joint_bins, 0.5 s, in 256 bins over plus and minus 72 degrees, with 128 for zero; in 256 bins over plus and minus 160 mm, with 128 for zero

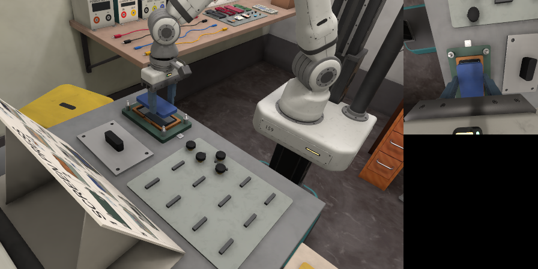R joints 35 22 113 0 45 57, 450 -272 69, 0 0 -100, 100 -4 0, 57. Torso joints 401. Camera 943 222 544, -63 -44 -63, -64 76 11

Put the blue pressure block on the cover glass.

128 130 129 128 126 127 121 128
